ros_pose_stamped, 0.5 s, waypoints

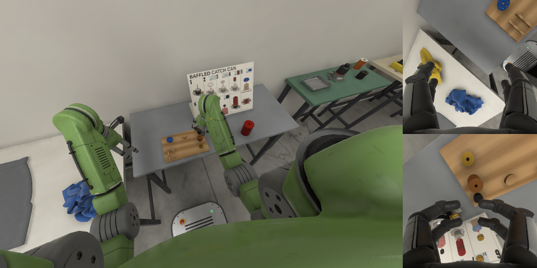R 526 -170 82, 22 1 -98, 43 90 10, 29, tips 18 -23 130, 18 22 131, -18 22 130, -18 -22 130. L 482 235 196, 26 3 -97, -76 -61 -22, 126, tips 18 74 147, 18 -74 147, -18 -74 147, -18 74 147. Base. Head -17 57. Camera 97 -20 736, 51 -16 -84, -30 -95 0
right_pose: {position: {x: 0.5261, y: -0.1704, z: 0.0820}, orientation: {x: 0.227, y: 0.967, z: 0.028, w: 0.107}}
right_gripper: {position: 0.0285}
right_thumb: {thumb_x: 0.0182, thumb_y: -0.0225, thumb_z: 0.1302}
right_index: {index_x: 0.0184, index_y: 0.0220, index_z: 0.1306}
right_middle: {middle_x: -0.0184, middle_y: 0.0220, middle_z: 0.1304}
right_ring: {ring_x: -0.0184, ring_y: -0.0219, ring_z: 0.1304}
left_pose: {position: {x: 0.4825, y: 0.2354, z: 0.1963}, orientation: {x: -0.891, y: 0.435, z: -0.111, w: 0.069}}
left_gripper: {position: 0.1261}
left_thumb: {thumb_x: 0.0184, thumb_y: 0.0740, thumb_z: 0.1466}
left_index: {index_x: 0.0184, index_y: -0.0741, index_z: 0.1465}
left_middle: {middle_x: -0.0184, middle_y: -0.0741, middle_z: 0.1465}
left_ring: {ring_x: -0.0184, ring_y: 0.0741, ring_z: 0.1465}
base: {forward: 0.0000, left: 0.0000, turn_left: 0.000}
head: {pan: -0.305, tilt: 1.003}

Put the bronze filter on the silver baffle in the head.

right_pose: {position: {x: 0.5066, y: -0.1391, z: 0.0540}, orientation: {x: 0.145, y: 0.989, z: 0.001, w: 0.003}}
right_gripper: {position: 0.0305}
right_thumb: {thumb_x: 0.0182, thumb_y: -0.0230, thumb_z: 0.1309}
right_index: {index_x: 0.0184, index_y: 0.0228, index_z: 0.1305}
right_middle: {middle_x: -0.0184, middle_y: 0.0231, middle_z: 0.1304}
right_ring: {ring_x: -0.0184, ring_y: -0.0233, ring_z: 0.1304}
left_pose: {position: {x: 0.4832, y: 0.2353, z: 0.1960}, orientation: {x: -0.891, y: 0.435, z: -0.111, w: 0.068}}
base: {forward: -0.0005, left: 0.0005, turn_left: 0.000}
head: {pan: -0.312, tilt: 1.000}
